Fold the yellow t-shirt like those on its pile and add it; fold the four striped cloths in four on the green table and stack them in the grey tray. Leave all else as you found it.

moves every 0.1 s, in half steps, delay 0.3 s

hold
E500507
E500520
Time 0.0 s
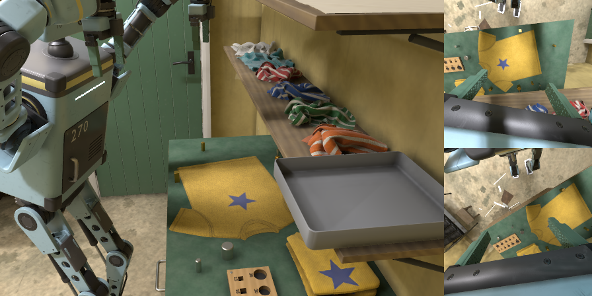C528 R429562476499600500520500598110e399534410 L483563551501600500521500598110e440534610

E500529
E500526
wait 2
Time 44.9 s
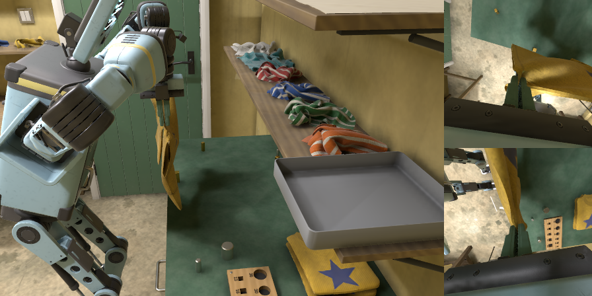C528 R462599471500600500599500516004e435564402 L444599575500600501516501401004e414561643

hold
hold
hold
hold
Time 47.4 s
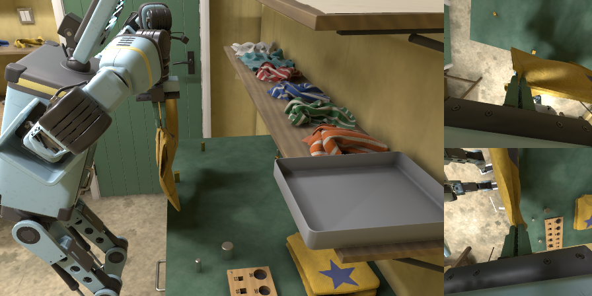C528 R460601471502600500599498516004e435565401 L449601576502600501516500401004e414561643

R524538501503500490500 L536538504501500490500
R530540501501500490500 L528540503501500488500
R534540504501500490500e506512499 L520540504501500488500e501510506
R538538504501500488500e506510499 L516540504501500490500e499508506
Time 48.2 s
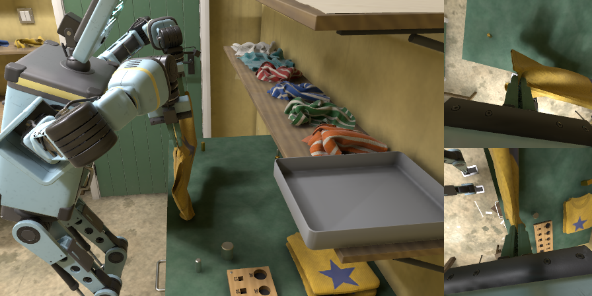C528 R471616472515599502598485516004e437571399 L463616577515599502516500401004e419568644

R538538502501500490500 L514540502501500490500
R538538504501500490500 L516538502501500490500
R538538504501500490500 L520538502501500492500
R538538504501500492500 L524538503501500492500
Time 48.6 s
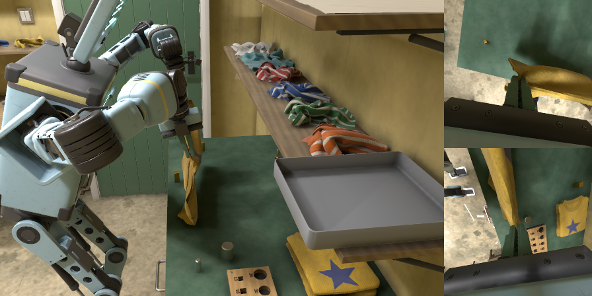C528 R480625473522597504596478515004e439575399 L466625578522597503516500401004e420571645

R538538504503500492500 L526538503503500490500
R538538504503500490500 L530538503503500490500e512514497
R538538504501500490500e511510507 L532538503501500492500e513512495
R538538504501500492500 L536538504501500492500
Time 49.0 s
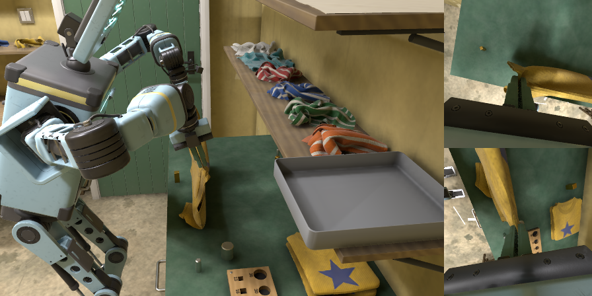C528 R488633474528596504595471515004e443579400 L471633578529596504516500401004e422575646

R538536504501500492500 L538538504501502490500
R536538504501500492500 L538540504501500492500
R536536504503500490500 L540536504501500492500
R536536504503500490500 L540536504503500492500
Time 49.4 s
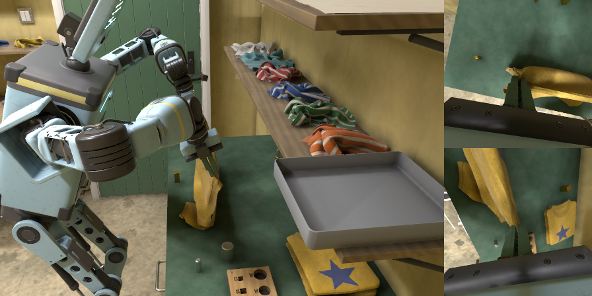C528 R497642475534594505593465515004e446582402 L479642579535594506516500401004e425578644

R536534504501500492500 L540536504503500490500
R536534504501500492500 L542534505501500490500e515514490
R536534504501500492500 L542534507501502492500
R536534504501500492500 L542534505501502492500
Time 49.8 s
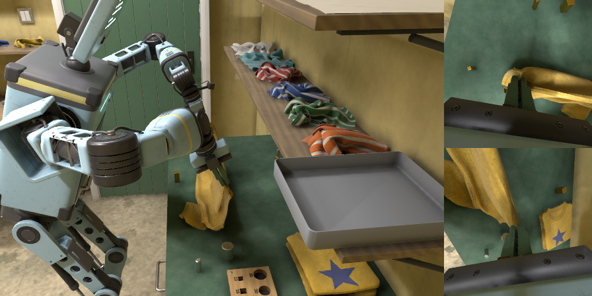C528 R505650475540591507590459514004e449586403 L487650580540591507516500401004e429583643

R536536504501500492500 L540536504501500492500
R536536504503500490500e514514516 L540536504501500492500
R536536504e514514516 L540536504501500492500
R538536504501498494500 L538536504
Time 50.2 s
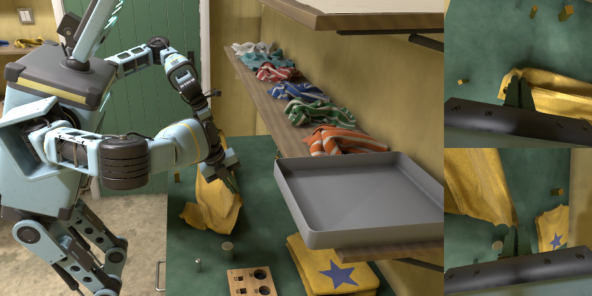C528 R513658476545589507588454514004e452590406 L497658581546589507516500401004e433587641

R538536504 L538536504
R538538504 L536538504
R538536504 L536538504e518516480
R538536504 L538538504
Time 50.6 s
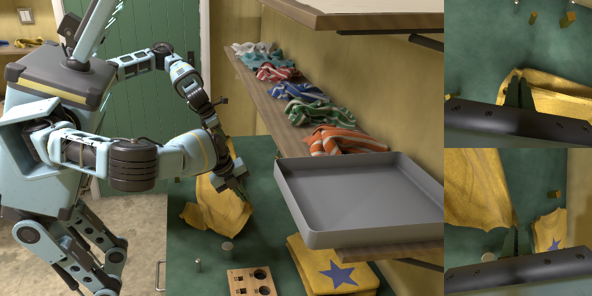C528 R521666477550586508585450514004e455594410 L505666582549587508516500401004e436593638

R538536502 L538536504502500498500
R538538504 L536536504
R538536504 L538536504
R540536504 L538536504
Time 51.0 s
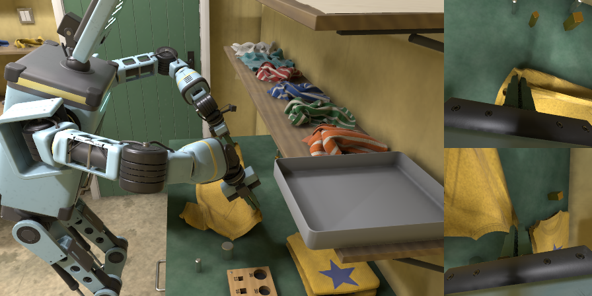C528 R530674478550587508585450514004e459599415 L514674583549587508516500401004e440597634

R540534504 L540536504
R538534504 L540534504
R538534504 L540534504
R536532504 L540534504
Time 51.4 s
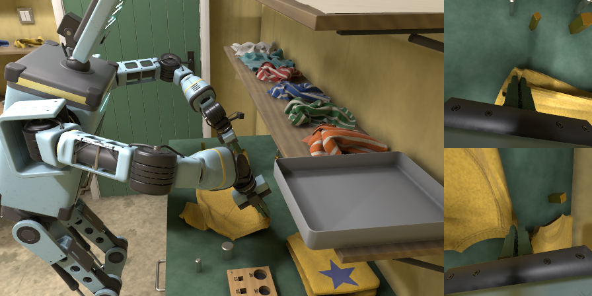C528 R538683479549587508585450514004e463604421 L522682584550586508516500401004e444603629

R530528503 L534530504e515518471
R526522503e509512527 L528524503
R520516500 L522516502
R516508502 L516510502
